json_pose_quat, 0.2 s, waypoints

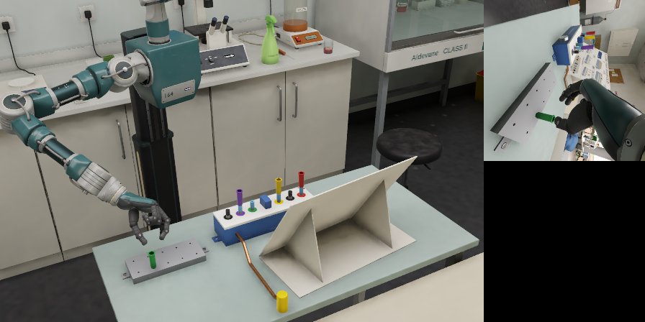R 510 -343 97, 68 -15 -72, 23 97 1, 34, tips 15 23 124, 24 72 126, 6 71 125, -10 40 66, -21 39 59. Base. Camera 1572 -827 968, -70 52 -49, 62 79 -4
{"arm": {"position": [0.510, -0.343, 0.097], "rotation": [0.375, 0.108, 0.920, -0.038], "gripper": 0.034, "thumb": [0.015, 0.023, 0.124], "index": [0.024, 0.072, 0.126], "middle": [0.006, 0.071, 0.125], "ring": [-0.010, 0.040, 0.066], "little": [-0.021, 0.039, 0.059]}, "base": [0.000, 0.000, 0.000]}

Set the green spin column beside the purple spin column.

{"arm": {"position": [0.521, -0.360, 0.084], "rotation": [0.375, 0.107, 0.920, -0.038], "gripper": 0.035}}
